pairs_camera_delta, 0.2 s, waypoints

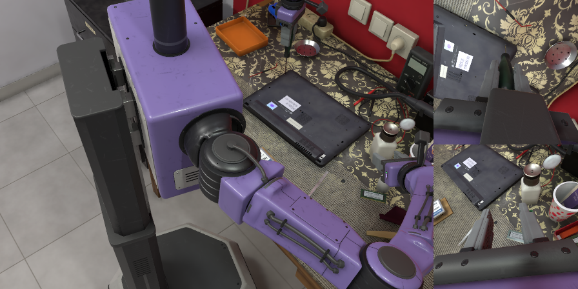R 410 34 1150, -8 -27 96, 99 -8 6, 42. L 218 -323 1463, 1 64 77, 53 -65 54, 23. Base. Camera 1096, -1 -63 -78

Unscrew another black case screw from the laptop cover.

R: position x=+1 y=+0 z=+0 rotation rx=+0.0 ry=+0.0 rz=+0.0 | L: position x=-2 y=+4 z=-1 rotation rx=-0.2 ry=-24.8 rz=-30.7 grip=-23 | base forward=+0 left=+0 turn_left=+0.0
